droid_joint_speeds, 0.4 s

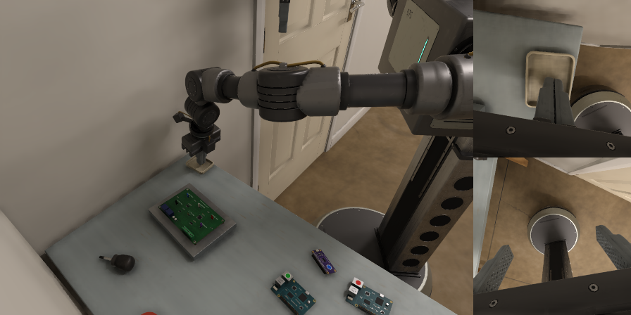R joints 157 2 -139 106 -29 54 -166, 449 -87 392, 0 0 -100, 0 -100 0, 110. L joints 86 4 -108 49 -63 8 98, 675 94 24, 13 -12 -98, -65 -76 0, 0. Torso joints 714. Camera 480 798 680, 9 -74 -67, -99 -10 -2

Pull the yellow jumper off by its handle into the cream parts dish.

[0.00, 0.00, 0.00, 0.00, 0.00, 0.00, 0.00, 0.00, 0.00, 0.00, 0.00, 0.00, 0.00, 0.00, 0.00, 0.84, 0.000]
